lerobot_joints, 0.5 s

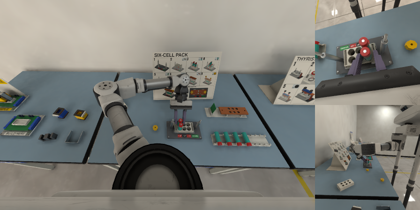R joints -39 87 99 110 54 98 110, 530 -123 876, -70 2 -71, 3 100 0, 32. Torso joints 627. Base. Head 0 53. Camera 244 0 1410, 60 0 -80, 0 -100 0
{"j1.pos": -39.1, "j2.pos": 87.4, "j3.pos": 98.9, "j4.pos": 110.2, "j5.pos": 53.8, "j6.pos": 98.4, "j7.pos": 109.7, "grip.pos": 29, "t1.pos": 627.3, "forward.pos": 0.0, "left.pos": 0.0, "turn_left.pos": 0.0, "pan.pos": 0.0, "tilt.pos": 53.1}

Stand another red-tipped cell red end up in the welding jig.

{"j1.pos": -38.5, "j2.pos": 92.0, "j3.pos": 92.3, "j4.pos": 113.0, "j5.pos": 49.8, "j6.pos": 99.0, "j7.pos": 105.0, "grip.pos": 29, "t1.pos": 627.4, "forward.pos": -0.2, "left.pos": -0.1, "turn_left.pos": 0.0, "pan.pos": 0.0, "tilt.pos": 52.9}
